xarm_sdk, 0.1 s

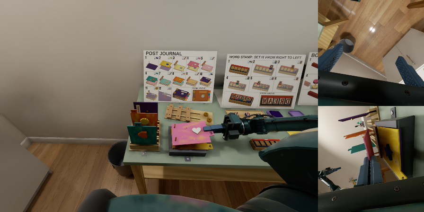R 359 -348 90, 40 90 -19, -7 -17 -98, 2. L 321 329 415, 0 0 -100, 0 100 0, 110. Base. Head -22 42. Camera 107 -31 542, 69 -28 -67, -37 -93 0
right.set_servo_cartesian([359.2, -348.0, 89.6, -100.7, -0.2, -23.7])
right.set_gripper_position(15)
left.set_servo_cartesian([321.0, 329.1, 414.6, -180.0, 0.0, -180.0])
left.set_gripper_position(850)
base.move(0.0, 0.0, 0.0)
head.move(-21.9, 41.9)

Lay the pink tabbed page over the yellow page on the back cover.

right.set_servo_cartesian([359.2, -347.9, 77.2, -102.5, -0.3, -23.7])
right.set_gripper_position(325)
left.set_servo_cartesian([321.0, 329.1, 414.6, -180.0, 0.0, -179.9])
base.move(-0.1, 0.0, 0.0)
